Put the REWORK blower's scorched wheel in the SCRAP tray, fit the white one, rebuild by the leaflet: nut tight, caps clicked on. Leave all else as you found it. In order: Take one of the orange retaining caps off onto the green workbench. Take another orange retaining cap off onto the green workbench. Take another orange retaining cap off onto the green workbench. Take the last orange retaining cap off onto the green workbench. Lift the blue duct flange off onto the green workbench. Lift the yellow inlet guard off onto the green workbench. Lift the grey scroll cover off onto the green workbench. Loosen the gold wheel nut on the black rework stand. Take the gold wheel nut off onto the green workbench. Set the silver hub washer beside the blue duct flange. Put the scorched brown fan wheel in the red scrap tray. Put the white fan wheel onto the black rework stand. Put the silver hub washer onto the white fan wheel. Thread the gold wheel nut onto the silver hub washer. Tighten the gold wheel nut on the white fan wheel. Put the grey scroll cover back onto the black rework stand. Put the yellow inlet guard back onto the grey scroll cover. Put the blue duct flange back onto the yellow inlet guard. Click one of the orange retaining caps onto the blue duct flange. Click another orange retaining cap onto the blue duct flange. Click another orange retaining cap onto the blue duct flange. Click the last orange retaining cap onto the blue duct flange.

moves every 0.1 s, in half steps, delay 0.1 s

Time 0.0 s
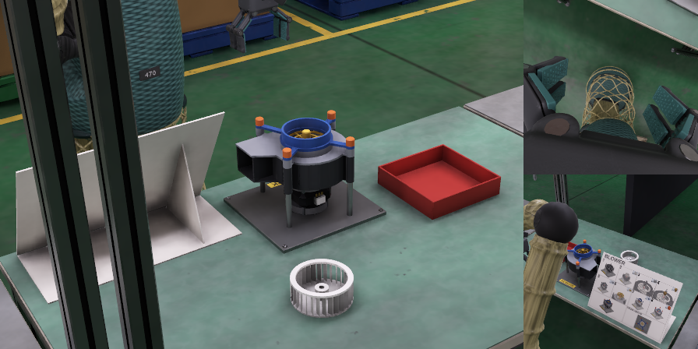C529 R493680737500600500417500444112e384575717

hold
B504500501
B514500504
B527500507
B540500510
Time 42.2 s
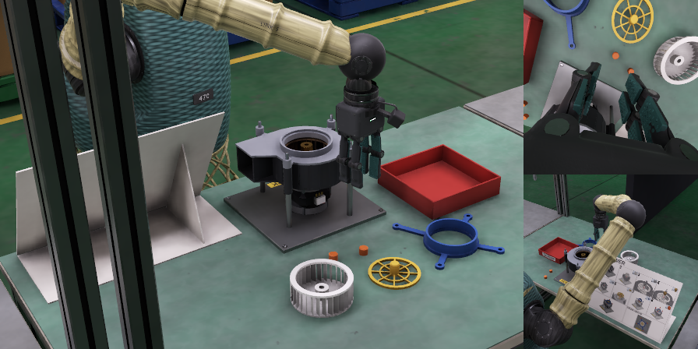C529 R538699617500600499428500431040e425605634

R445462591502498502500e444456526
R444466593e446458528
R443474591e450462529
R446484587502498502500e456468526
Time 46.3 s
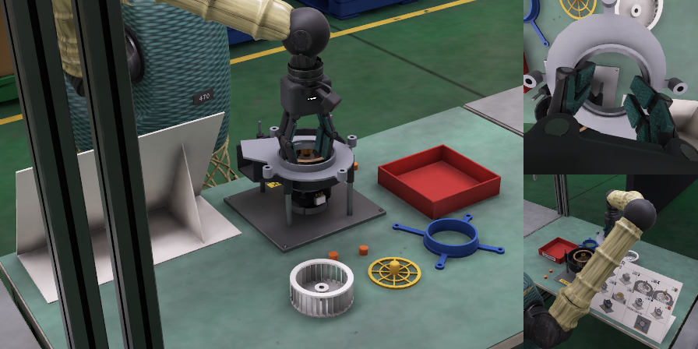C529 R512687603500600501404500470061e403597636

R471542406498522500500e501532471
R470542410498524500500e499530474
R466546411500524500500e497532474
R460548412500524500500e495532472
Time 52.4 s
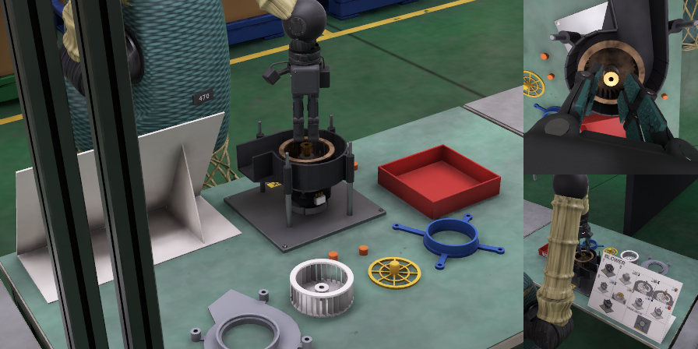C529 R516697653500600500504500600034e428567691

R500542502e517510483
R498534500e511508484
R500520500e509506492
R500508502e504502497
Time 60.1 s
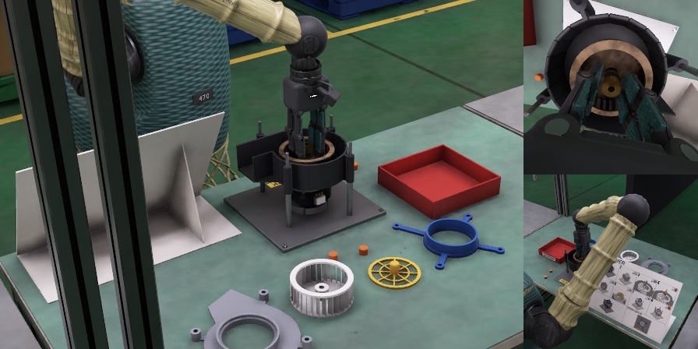C529 R516704653500600500404500473034e411589646

R500498500500606500500e524450567
R500498500500604498500
R500498500498604498500e530454576
R500498500498604500500
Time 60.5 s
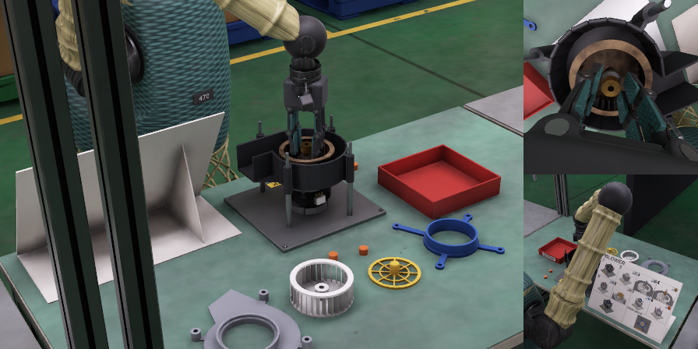C529 R516704653500600500413500550034e417579661

R500498500500606500500e539462582
R500500500500606500500
R500500500500604500500e544470588
R500498500498596500500e543478580
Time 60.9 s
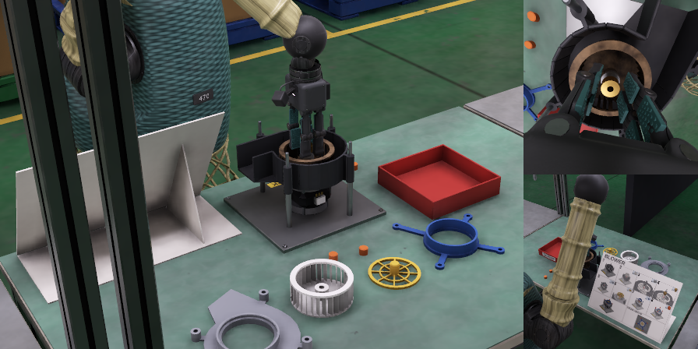C529 R516704653500600501475499597034e427571680

R500498500498560500500
hold
R500500498500502500500
hold
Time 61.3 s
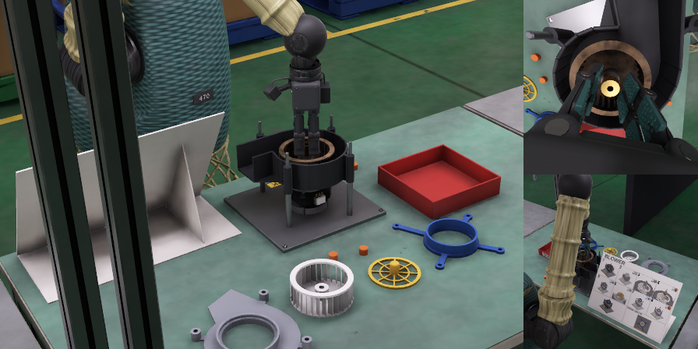C529 R516704653500600500502500600034e430570687

R500500502500500500478
hold
hold
hold
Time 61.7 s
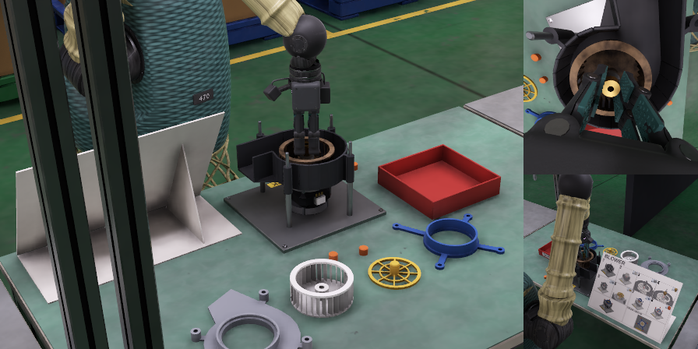C529 R516704653500600500502500600022e430570687

R500500502500492500500
R500500502500456500500
R500500502500416500500e461518428
R500500502500398500500
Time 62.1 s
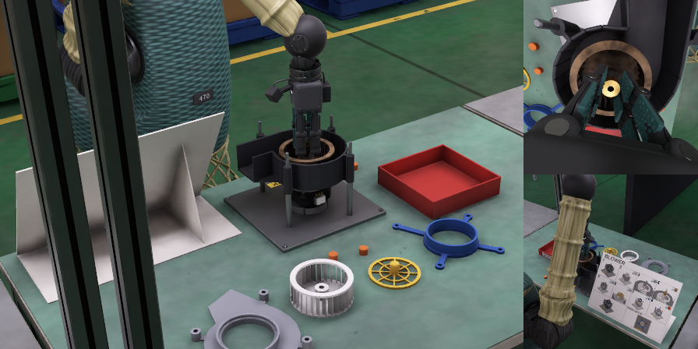C529 R516704653500600500471500596022e426571679

R500500500502394500500e453536407
R500500502502394502500e454542405
R500500502502394500500
R500500502502394500500e462550413
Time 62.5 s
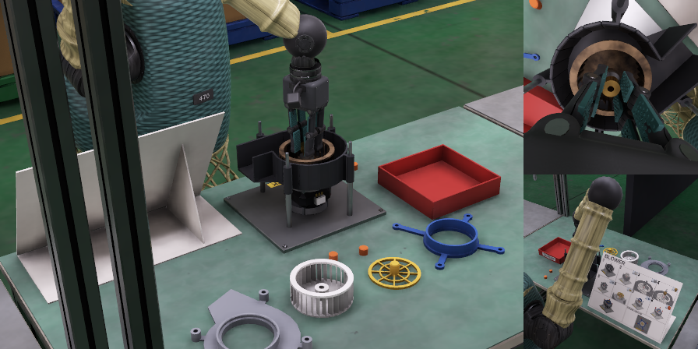C529 R516704653500600500411500546021e417579661

R500500502502394502500
R500500502502394502500e469558420
R500500502502394502500
R500500502502394502500e477558431
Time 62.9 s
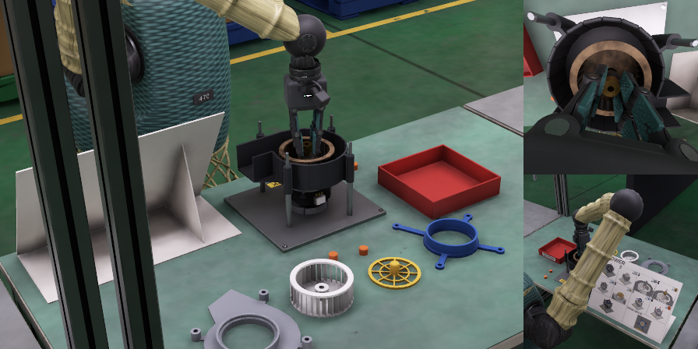C529 R516704653501600499405500468021e410590645

R500500502502394502500
R500500502502396502500e485558442
R500500502500396502500
R500500502500396502500e492554453
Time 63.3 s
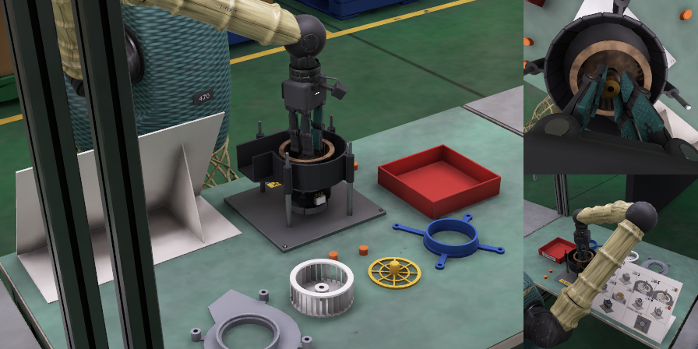C529 R516703653500600500456500410021e406602633

R500500502500394502500
R500500502500394502500e495550460
R500500502500394502500
R500500502500394502500e496548468
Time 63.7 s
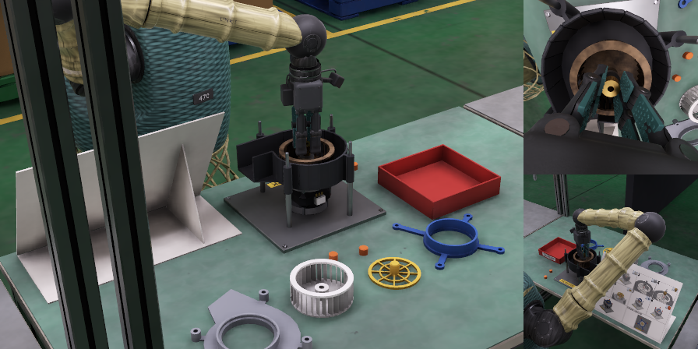C529 R516703653500600500534500406021e404613624

R500500502500394500500
R500500502500396500500e497544472
R500500502500396502500
R500498502502394500500e500544476
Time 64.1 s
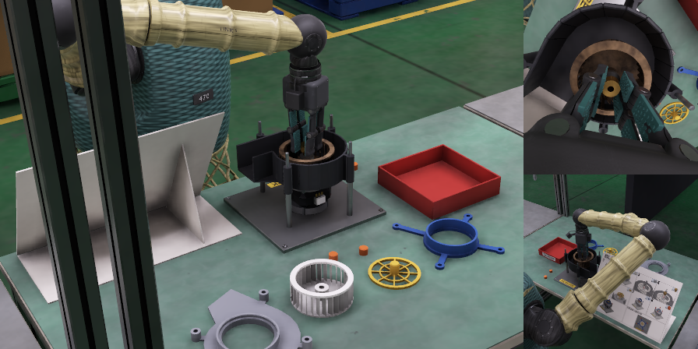C529 R515703653500600500586500449021e404620619

R500498502502394500500
R500498502500394500500e500540480
R500498502500394500500
R500498502502394502500e501538482
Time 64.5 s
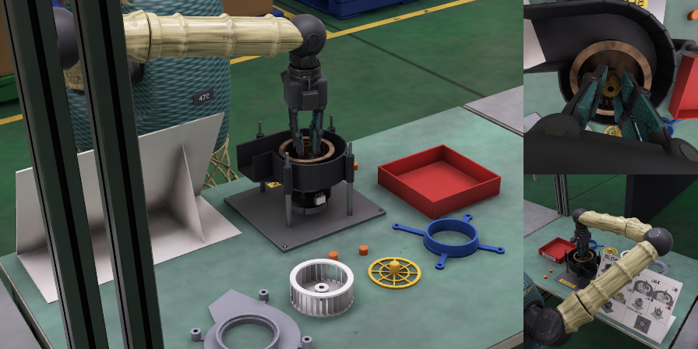C529 R515703653500600499596500527021e403629614

R500498502502396502500
R500498502500396502500e503536485
R500498502500394500500
R500498502500394500500e504532487
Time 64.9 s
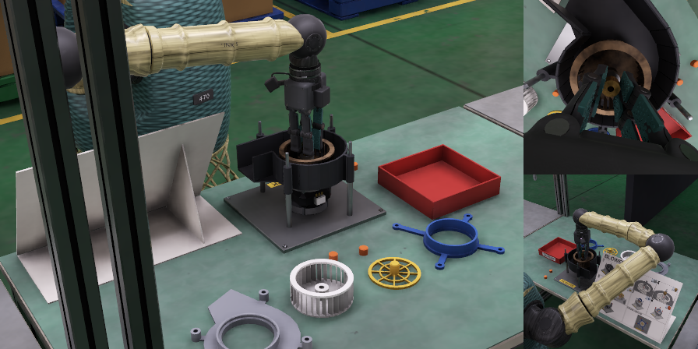C529 R515703653500600500540500592021e404638610

R500498502500402500500
R500498502500438500500
hold
hold
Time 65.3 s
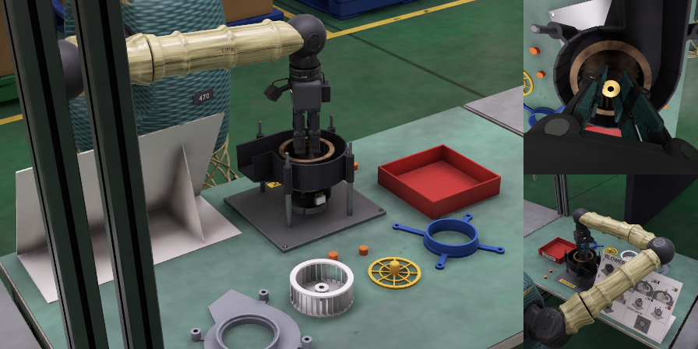C529 R515703652500600500494500600021e404641609

R500498502500500500500
hold
R500498502500500500512
hold
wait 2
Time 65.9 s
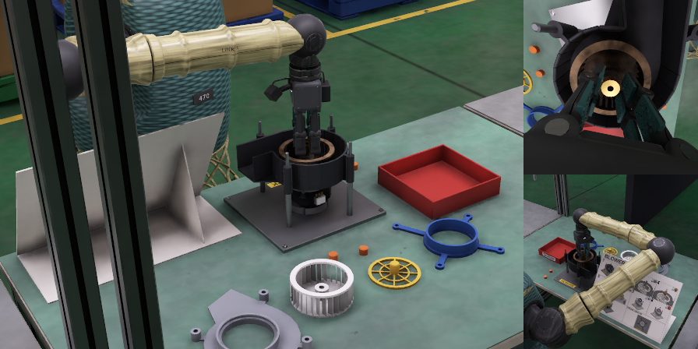C529 R515703653500600500493500600034e404641609

R500500500500508500500
R500500500500544500500e498494502
R500500500500584500500
R500500500500602500500e498472511
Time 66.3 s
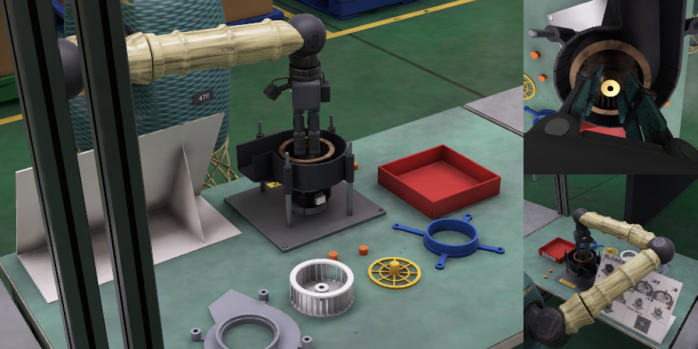C529 R515703653501600500516500599034e404639610

R500498502500604500500
R500500502500606502500e500468514
R500500502500606500500
R500500500498606500500e499468514
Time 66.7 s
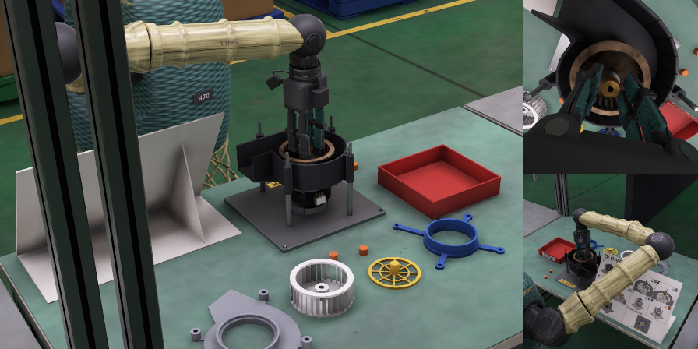C529 R515703653500600500582500558034e404632613

R500498500498604500500
R500498500500604500500e499464518
R500498500500606500500
R500498500500606500500e502464520
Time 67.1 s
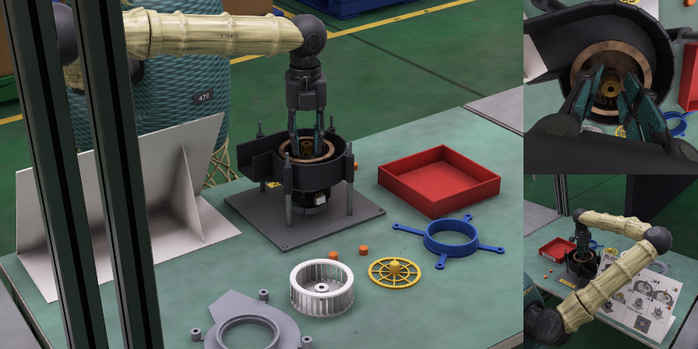C529 R515703653500600500598500482034e404624617

R500500502498604500500
R500500502498604500500e502460524
R500498500500606500500
R500498500500606500500e503458528
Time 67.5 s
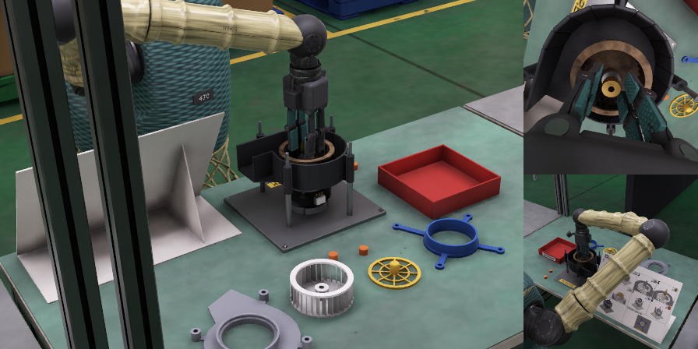C529 R515703653500600500564500423034e404617621

R500500500498606500500
R500500502498604500500e506452535
R500498502500604500500
R500498500500606500500e507452539
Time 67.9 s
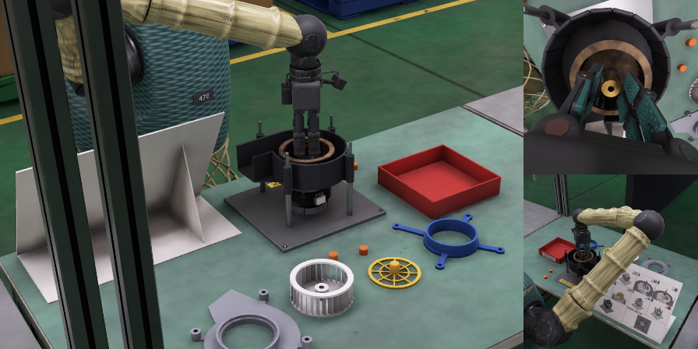C529 R515703653500600500480500402034e406605630

R500498500500606500500
R500500500498606500500e513448549
R500498500498606500500
R500500500500604500500e518448558
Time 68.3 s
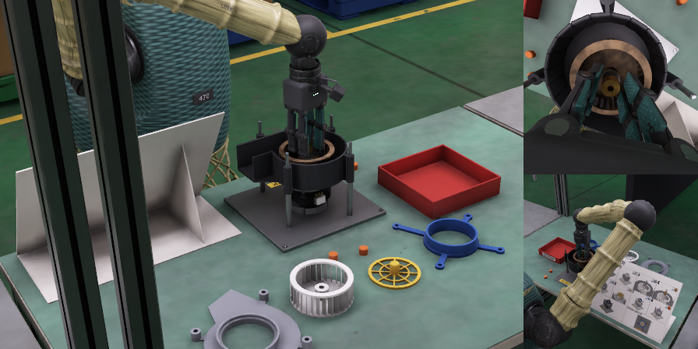C529 R515703653500600500422500438034e408596638

R500498500500604500500e521450559
R500498500498604500500e524450565
R500498500498606500500
R500500502500606498500e532452578
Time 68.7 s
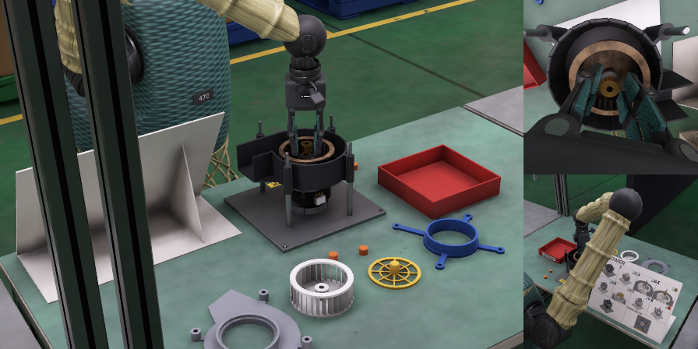C529 R515703653500600500401500512034e413585651

R500498502498604498500e532456578
R500498500498604500500
R500498500500604500500e542462586
R500498500500604500500e544468586
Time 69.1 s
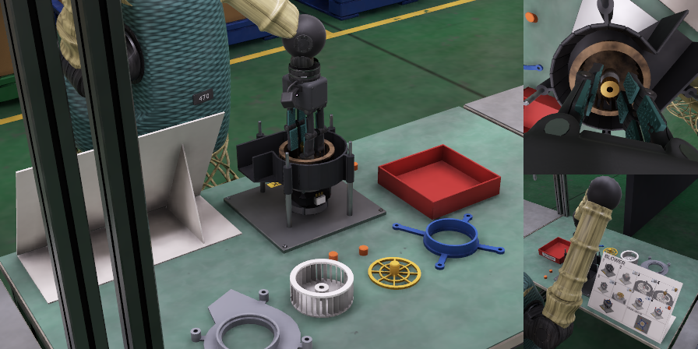C529 R515703653500600500448500585034e422573673

R500500500498598500500e543474582
R500500500498562500500
hold
hold
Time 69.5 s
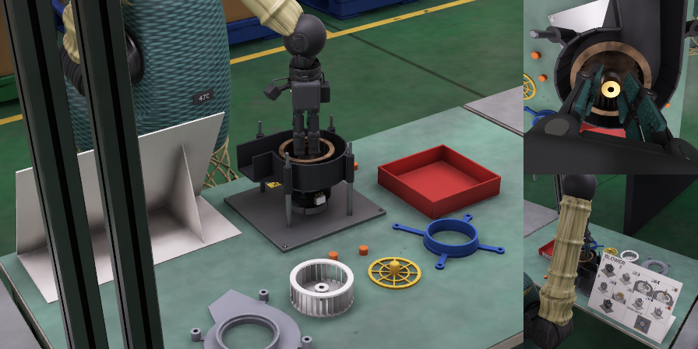C529 R516703653500600500502500600034e428570685

hold
R500500502500500500478
hold
hold
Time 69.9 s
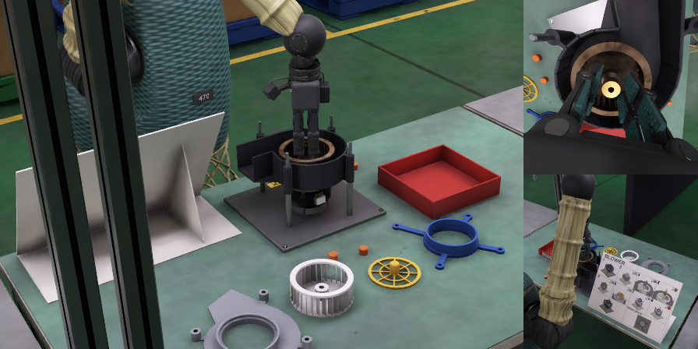C529 R516703653500600500502500600022e428570685

hold
R498500498500492500500
R498500500500456500500
R498500500500416500500e461522430
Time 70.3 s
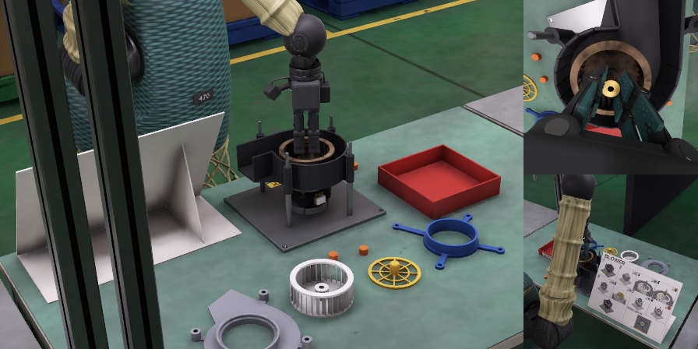C529 R516703653500600500496500600021e427570682

R498500500502396500500
R498500500502392502500e453538407
R498500500502394502500
R498500500502394502500e459548408
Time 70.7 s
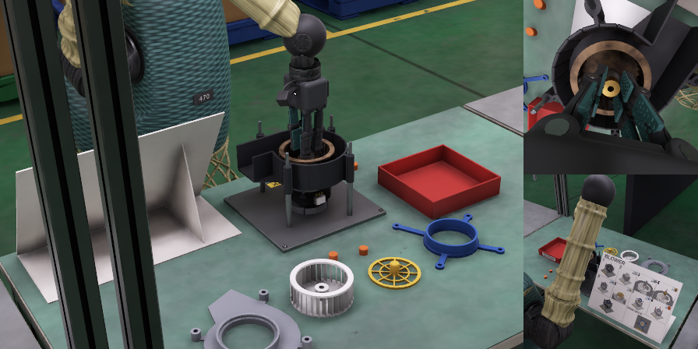C529 R516703653500600499429500570021e418578664

R498500500502392502500
R498500500502392502500e466556415
R498500500502394502500
R498500500502394502500e475558427
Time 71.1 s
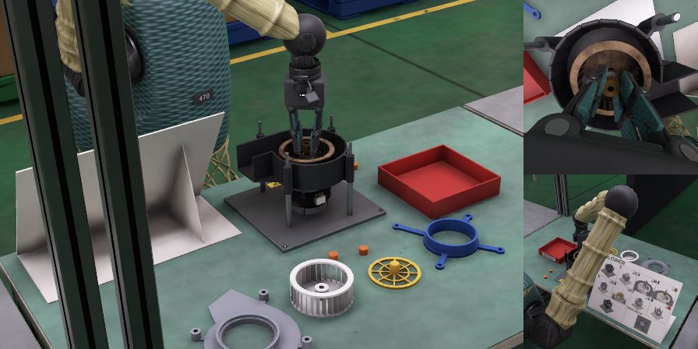C529 R516703653500600499400500498021e411588647

R498500500502394502500
R498500500502392502500e481560438
R498500500500392502500e484560442
R498500500500392502500
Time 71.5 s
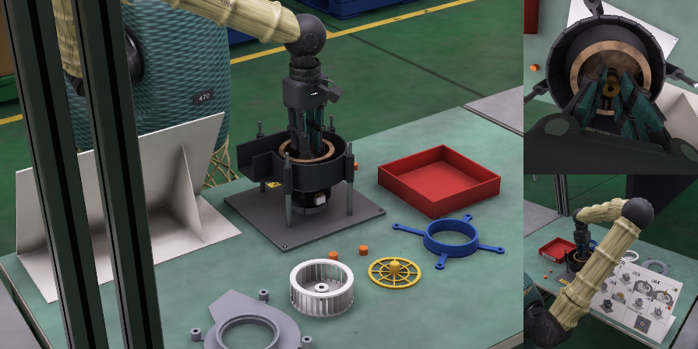C529 R516703653501600500432500427021e406600634

R498500500500394502500e490554455
R498500500500394502500
R498500500500392502500e493552461
R498500500500392502500
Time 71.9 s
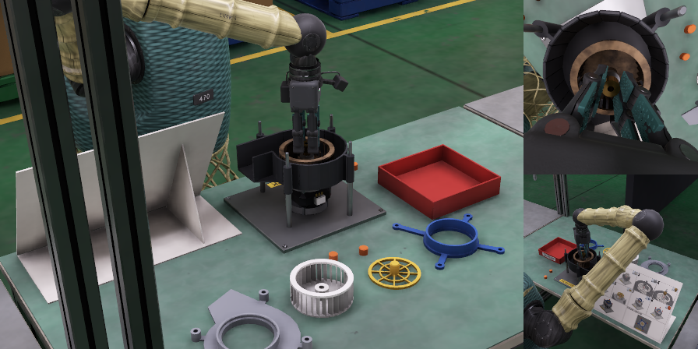C529 R516703653500600500504500400021e404611625

R498500500500394502500e496548466
R498500500500394502500
R498500500500394502500e497544472
R498500500500392502500
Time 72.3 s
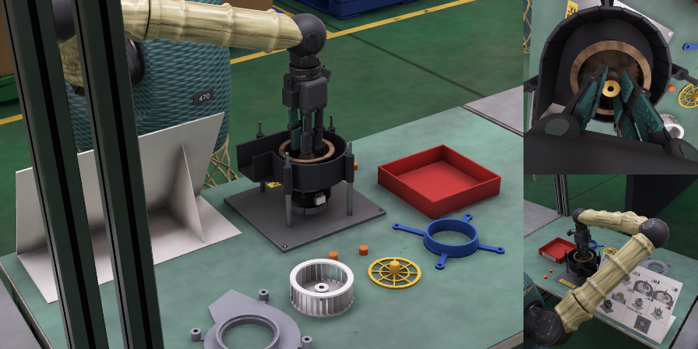C529 R515703653500600500567499426021e404618620

R498500500502392502500e498544476
R498500500500394502500
R498498500500394502500e500540480
R498498500500394502500
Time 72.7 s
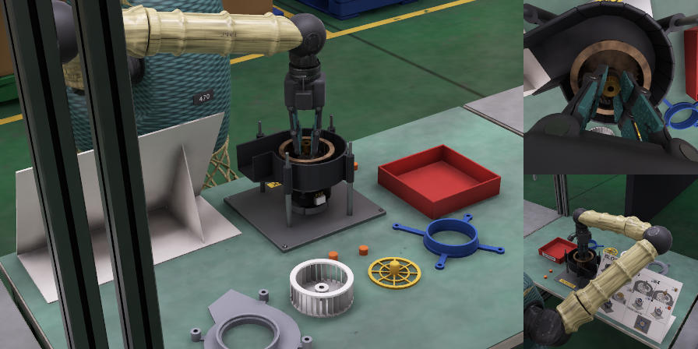C529 R515703653501600499600499506021e403629614

R498498500500394502500e501538482
R498498500500394502500
R498498500500394502500e505536485
R498498500500392502500
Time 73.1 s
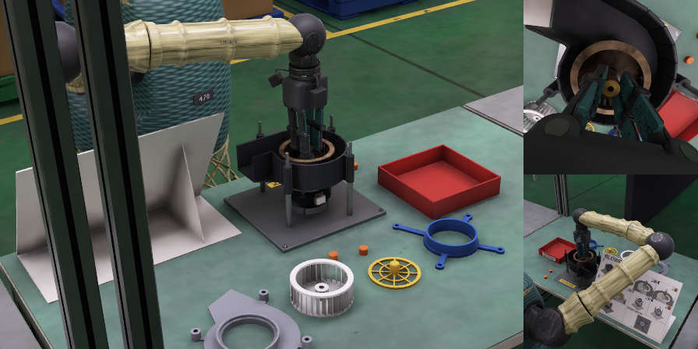C529 R515703653501600500565500576021e403637611

R498498500500392502500e504532487
R498498500500402502500
R498498500500438502500
hold
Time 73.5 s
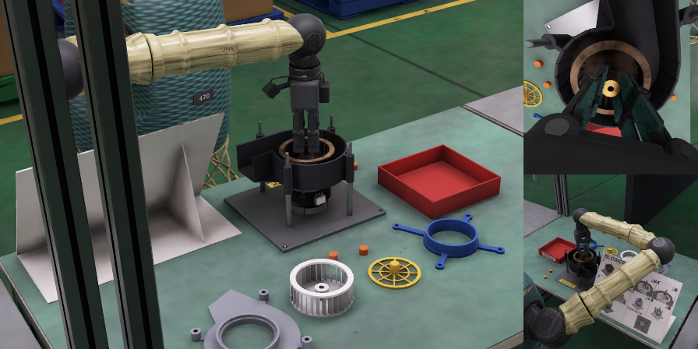C529 R515703652501600500503500600021e404642609

hold
hold
R498498500500500500513
hold
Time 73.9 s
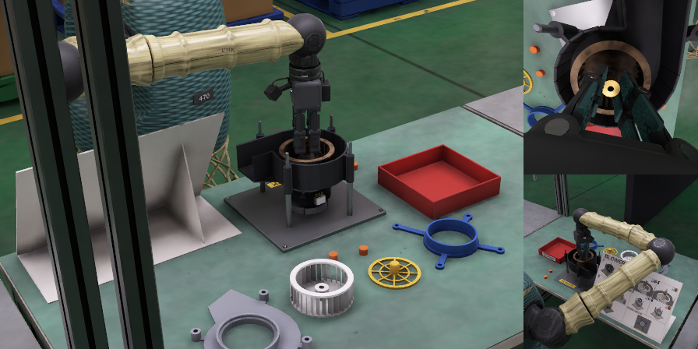C529 R515703652500600500493500600021e404642609

hold
hold
R500500500500524502500e502498502
R500500500500566502500
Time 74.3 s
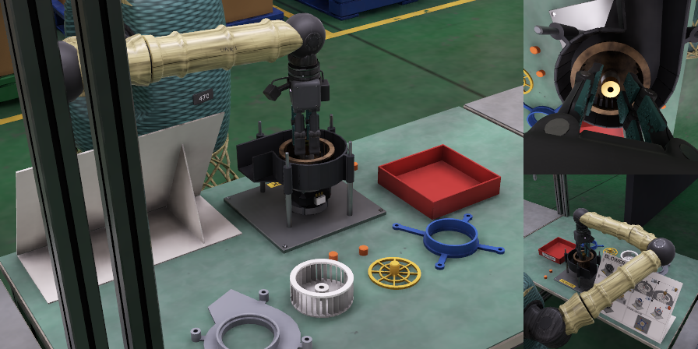C529 R515703652500600500496500600034e404642609

R500500502500596500500e500474510
R500498502498604500500
R500498502498606500500e498470513
R500500502500606500500
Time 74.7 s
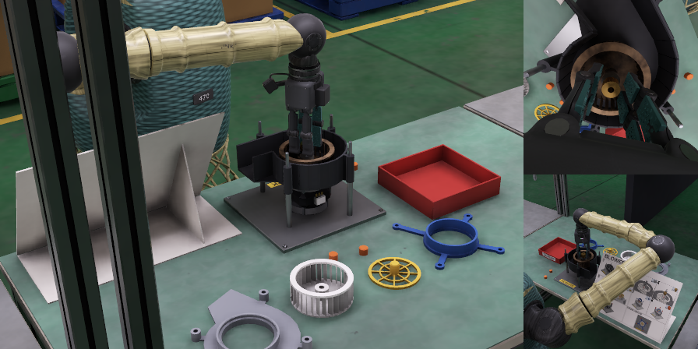C529 R515703652500600500561500579034e403635611

R500500500500604500500e499468514
R502498500498606500500
R500500502498606500500e501464516
R500500500500604500500
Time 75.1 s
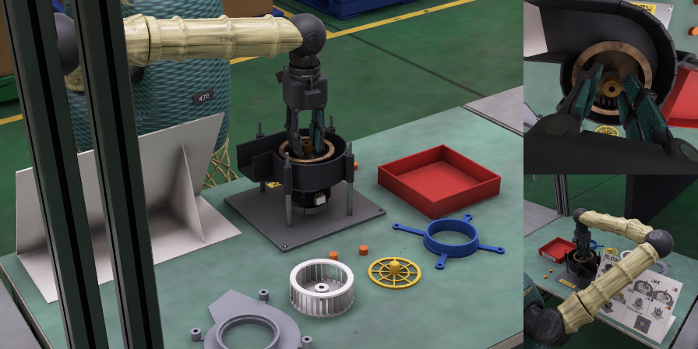C529 R515703653500600500599500511034e403628615

R500500500500604500500e499466518
R500498500498606500500
R500498502498606500500e502460524
R500498502500606500500
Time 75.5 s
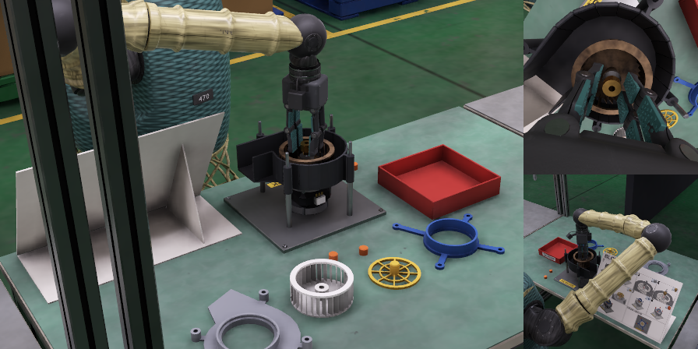C529 R515703653499600500578500437034e404619620

R500500500500604500500e503460526
R500498500498604500500
R500498502498606500500e506454532
R500498502498606500500
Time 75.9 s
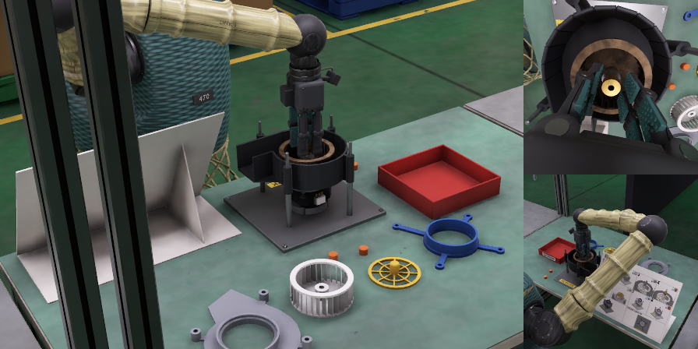C529 R515703653499600500510500400034e405609626

R500500500500606500500e509454537
R502500500500606498500
R500500500498604500500e510452543
R500498500498604500500
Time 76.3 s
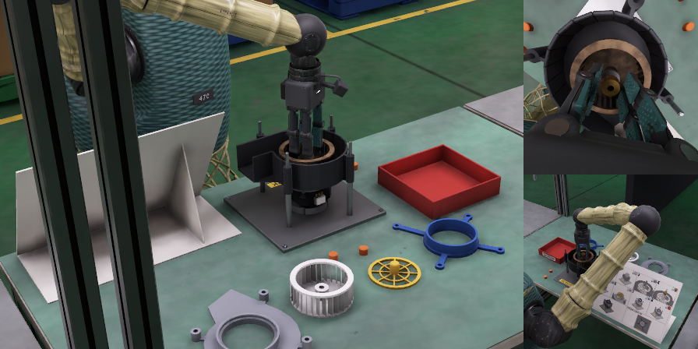C529 R515703653500600500435500424034e407599635

R500498500500606500500e515448552
R500498502500606500500
R500500502500604500500e521448563
R500498500498604500500e524452565
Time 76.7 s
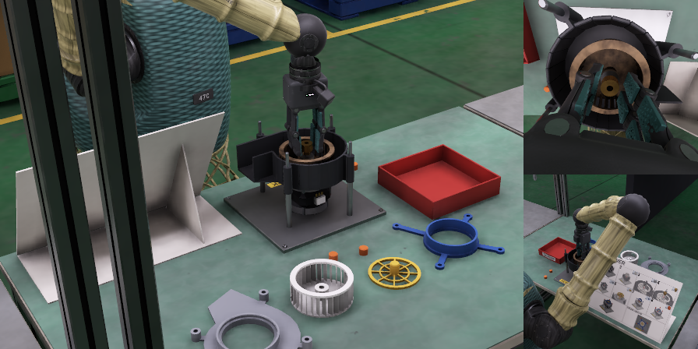C529 R515703653500600501400500493034e411587648

R500498500498606500500
R500498500498606498500e532452578
R500498502498604498500
R500500500500604500500e537460581
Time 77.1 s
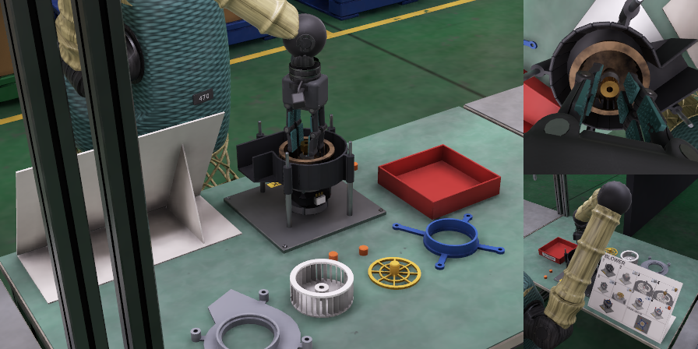C529 R515703653500600500419500558034e416579660

R500500500500606500500
R500500500500606500500e544468588
R500498500498580500500
R500498500498538500500
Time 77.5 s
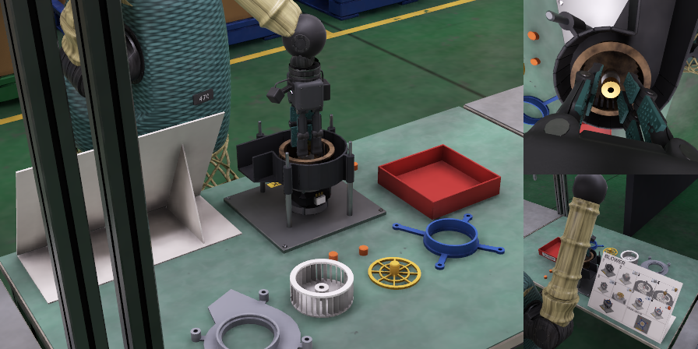C529 R515703653500600501485499599034e425571679

hold
hold
hold
R500500502500500500477
